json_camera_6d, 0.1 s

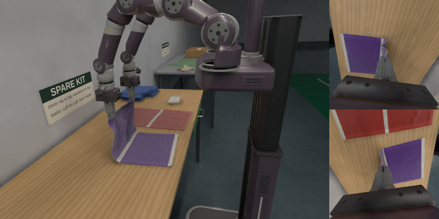R -179 -62 1142, 4 93 38, 97 5 -24, 4. L -237 25 928, 4 92 38, -97 -6 24, 3. Base. Camera 1401, -5 -92 -38
{"right": {"position": [-0.179, -0.062, 1.142], "rotation": [0.239, -0.376, 0.895, 0.970, 0.054, -0.236], "gripper": 0.004}, "left": {"position": [-0.237, 0.025, 0.928], "rotation": [-0.240, 0.383, -0.892, -0.970, -0.055, 0.237], "gripper": 0.003}, "base": [0.000, 0.000, 0.000]}

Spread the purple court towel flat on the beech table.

{"right": {"position": [-0.184, -0.058, 1.145], "rotation": [0.239, -0.376, 0.895, 0.970, 0.055, -0.236], "gripper": 0.002}, "left": {"position": [-0.241, 0.030, 0.931], "rotation": [-0.240, 0.383, -0.892, -0.970, -0.054, 0.238], "gripper": 0.002}, "base": [0.000, 0.000, 0.000]}
